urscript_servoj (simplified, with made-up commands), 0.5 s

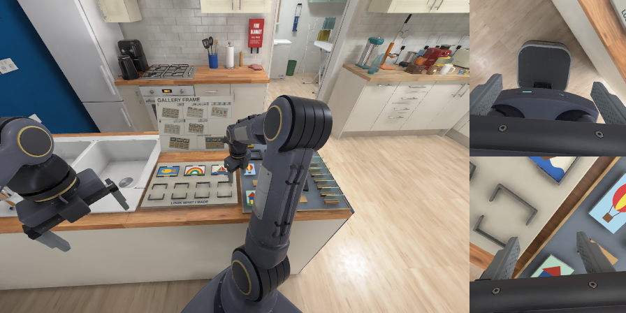R joints 18 9 -19 106 -16 55 -23, 336 -455 81, 1 0 -100, -10 -100 0, 70. L joints -48 24 -5 79 -12 91 44, 377 -6 281, 0 0 -100, 0 -100 0, 110. Torso joints 535. Base. Head -50 42. Camera 26 -65 645, 48 -57 -67, -77 -64 0
right: servoj([0.3126, 0.1523, -0.3357, 1.8428, -0.2796, 0.9532, -0.4013])
right: rq_move(93)
left: servoj([-0.8330, 0.4172, -0.0898, 1.3830, -0.2179, 1.5859, 0.7702])
left: rq_move(0)
set_torso([0.535])
set_base([0.000, 0.000, 0.0000])
set_head([-0.8731, 0.7359])

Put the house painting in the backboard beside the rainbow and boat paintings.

right: servoj([0.3327, -0.0677, -0.4122, 2.0745, -0.3568, 0.9116, 0.1743])
left: servoj([-0.8321, 0.4182, -0.0900, 1.3821, -0.2181, 1.5852, 0.7692])
set_base([0.000, 0.000, 0.0001])
set_head([-0.8717, 0.7359])
